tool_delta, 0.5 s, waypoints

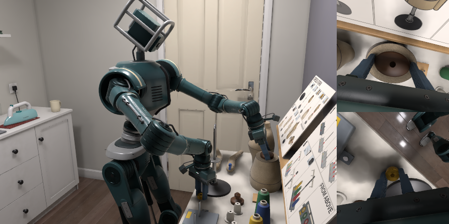R 120 624 1022, -1 100 1, -59 -1 81, 27. L 413 492 1125, 36 92 -11, -31 1 -95, 80. Base. Camera 1437, -1 26 97, 100 2 0

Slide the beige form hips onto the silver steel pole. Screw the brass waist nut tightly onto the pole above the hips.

R501500472500500501492 L495499485500500500488
